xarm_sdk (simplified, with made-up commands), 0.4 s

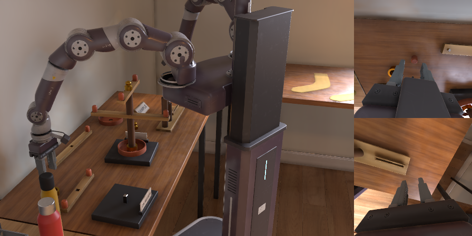R 449 -231 103, 0 0 -100, 85 -52 1, 30. L 322 578 53, -1 0 -100, 38 -92 0, 44. Base. Camera -903 1137 856, 64 -63 -43, -70 -71 -1
right.set_servo_cartesian([448.6, -230.6, 103.2, 179.6, 0.1, 58.5])
right.set_gripper_position(269)
left.set_servo_cartesian([322.1, 578.4, 52.8, 179.9, 0.4, 22.4])
left.set_gripper_position(395)
base.move(0.0, 0.0, 0.0)

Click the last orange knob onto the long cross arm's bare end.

right.set_servo_cartesian([448.4, -230.5, 103.2, 179.7, 0.1, 58.5])
left.set_servo_cartesian([323.4, 578.1, 51.2, 179.9, -0.1, 22.4])
base.move(0.1, 0.1, 0.0)
